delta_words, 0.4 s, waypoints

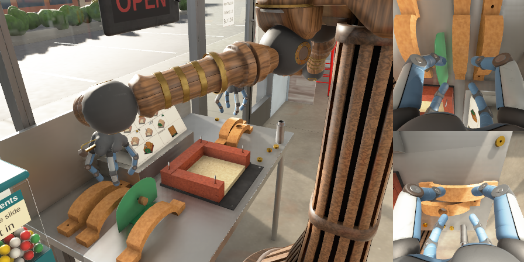R 170 629 1577, 0 100 0, 97 0 25, 91, tips 0 -55 178, 56 0 179, 0 55 179, -55 0 178. L -318 615 944, 5 100 -2, -96 5 -27, 87, tips 0 54 179, 53 0 179, 0 -53 179, -53 0 179. Base. Camera 787, -2 43 90, 100 4 0

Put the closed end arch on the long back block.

R right 0 close 1t500500500i500501500m501500500r500499500 L left 87 down 23 away 20 tipaway 1 cw 1 tipleft 3 open 5t500502500i503500500m500497500r497500500 B500500500
